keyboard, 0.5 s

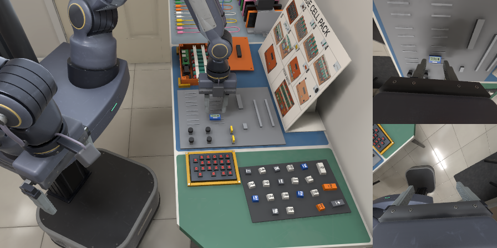R -210 500 275, 0 100 0, -40 0 -92, 110. L 98 727 660, 1 99 -16, 100 -1 0, 44. Base. Camera 777, 1 77 63, 100 -1 0

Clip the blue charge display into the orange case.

L> d2 f24 s4
